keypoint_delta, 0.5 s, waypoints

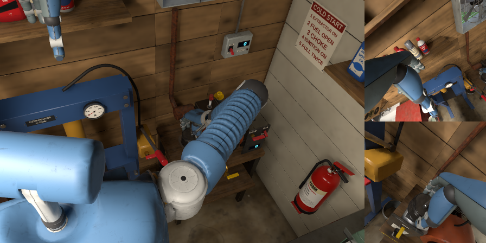R 134 1354 1077, 0 100 0, -48 0 87, 104, tips 28 9 198, 43 138 200, 12 140 200, -18 68 91. L -324 500 737, 0 100 0, 38 0 -92, 154, tips 26 17 196, 37 -167 199, 7 -168 200, -22 -168 194. Camera 1438, 5 76 65, 100 -6 0

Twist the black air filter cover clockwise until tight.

R500500500470500502534501496t499525499i498488500m500487499r500499501 L500500500
